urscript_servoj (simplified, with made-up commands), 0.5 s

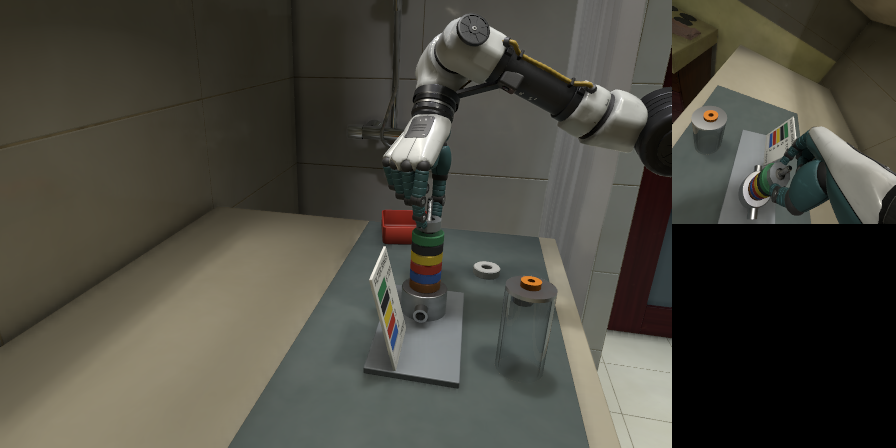R joints 46 21 70 51 -100 -46, 578 -293 170, -10 7 -99, 61 79 0, 16, tips 15 25 124, 15 68 125, 6 45 63, -10 42 56, -22 42 52. Torso joints 447. Base. Camera 718 346 410, -2 -93 -37, -100 2 -1
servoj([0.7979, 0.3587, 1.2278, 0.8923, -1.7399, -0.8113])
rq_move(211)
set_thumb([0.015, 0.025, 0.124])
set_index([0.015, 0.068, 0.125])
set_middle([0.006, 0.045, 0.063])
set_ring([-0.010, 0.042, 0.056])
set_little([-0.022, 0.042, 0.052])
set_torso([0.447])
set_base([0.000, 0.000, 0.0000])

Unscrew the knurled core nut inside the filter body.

servoj([0.7995, 0.3565, 1.2249, 0.8885, -1.7384, -0.8085])
rq_move(251)
set_thumb([0.015, 0.033, 0.122])
set_index([0.016, 0.056, 0.122])
set_middle([0.007, 0.045, 0.063])
set_ring([-0.011, 0.042, 0.056])
set_little([-0.021, 0.041, 0.052])
